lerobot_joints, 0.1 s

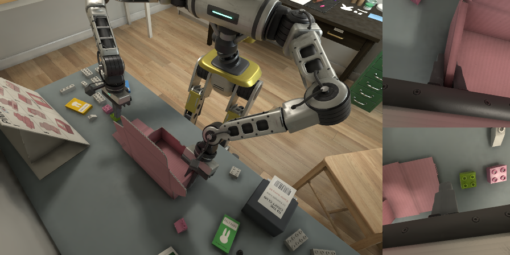R joints 98 41 -124 102 79 -57 72, 468 -206 67, 18 -2 -98, -14 -99 0, 0. L joints 88 38 -125 100 43 -44 84, 514 172 22, 51 -7 -86, -13 -99 0, 9. Torso joints 414. Base. Camera 764 325 699, -52 -33 -79, -58 81 5
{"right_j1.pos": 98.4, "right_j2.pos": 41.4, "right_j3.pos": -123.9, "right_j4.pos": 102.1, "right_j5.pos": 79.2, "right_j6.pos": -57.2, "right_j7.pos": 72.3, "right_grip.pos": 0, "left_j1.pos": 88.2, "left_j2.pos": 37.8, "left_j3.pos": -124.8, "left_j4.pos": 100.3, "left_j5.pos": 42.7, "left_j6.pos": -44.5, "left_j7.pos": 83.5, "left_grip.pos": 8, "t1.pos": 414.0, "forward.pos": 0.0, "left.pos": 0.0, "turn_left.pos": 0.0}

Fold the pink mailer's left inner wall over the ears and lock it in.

{"right_j1.pos": 97.4, "right_j2.pos": 40.5, "right_j3.pos": -123.5, "right_j4.pos": 99.8, "right_j5.pos": 81.5, "right_j6.pos": -57.4, "right_j7.pos": 70.0, "right_grip.pos": 0, "left_j1.pos": 86.4, "left_j2.pos": 37.9, "left_j3.pos": -124.5, "left_j4.pos": 100.0, "left_j5.pos": 38.9, "left_j6.pos": -44.4, "left_j7.pos": 85.8, "left_grip.pos": 6, "t1.pos": 413.2, "forward.pos": 0.1, "left.pos": 0.0, "turn_left.pos": 0.0}
